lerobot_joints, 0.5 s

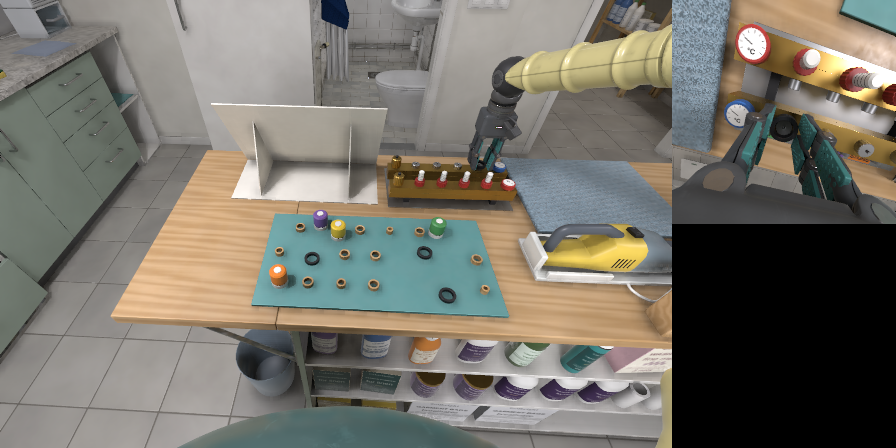R joints 120 37 31 73 -52 -64 18, 888 -447 86, 0 0 -100, 8 100 0, 33. Torso joints 652. Base. Camera 131 -4 622, 70 -3 -72, -4 -100 0
{"j1.pos": 120.5, "j2.pos": 37.5, "j3.pos": 31.1, "j4.pos": 73.1, "j5.pos": -52.3, "j6.pos": -64.2, "j7.pos": 18.5, "grip.pos": 29, "t1.pos": 651.9, "forward.pos": 0.0, "left.pos": 0.0, "turn_left.pos": 0.0}

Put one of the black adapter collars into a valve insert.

{"j1.pos": 120.0, "j2.pos": 37.4, "j3.pos": 31.0, "j4.pos": 73.1, "j5.pos": -52.3, "j6.pos": -63.7, "j7.pos": 18.5, "grip.pos": 21, "t1.pos": 651.9, "forward.pos": 0.0, "left.pos": 0.0, "turn_left.pos": 0.0}
